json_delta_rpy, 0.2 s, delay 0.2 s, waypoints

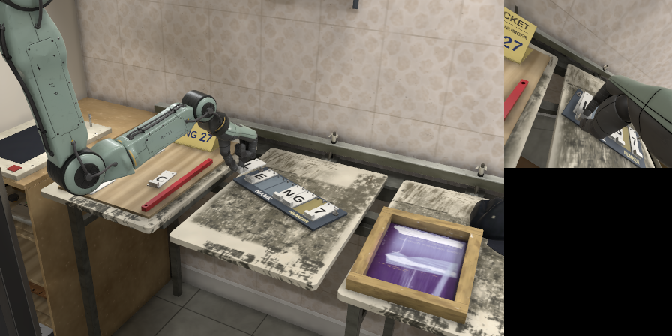R 490 302 81, 8 5 -100, 85 52 9, 0, tips 20 42 148, 22 69 150, 8 54 77, -14 51 68. Base. Camera 294 -1087 800, 15 87 -46, 99 -16 1

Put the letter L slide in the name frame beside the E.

{"arm": {"position": {"x": 58.5, "y": -14.5, "z": -30.4}, "rotation": {"roll": -0.1, "pitch": -0.5, "yaw": -3.6}, "thumb": {"thumb_x": 0.9, "thumb_y": 6.5, "thumb_z": -2.1}, "index": {"index_x": 0.9, "index_y": -7.0, "index_z": -2.4}, "middle": {"middle_x": 0.0, "middle_y": 0.0, "middle_z": -0.2}, "ring": {"ring_x": 0.0, "ring_y": 0.0, "ring_z": -0.1}}, "base": {"forward": -0.1, "left": 0.0, "turn_left": 0.0}}
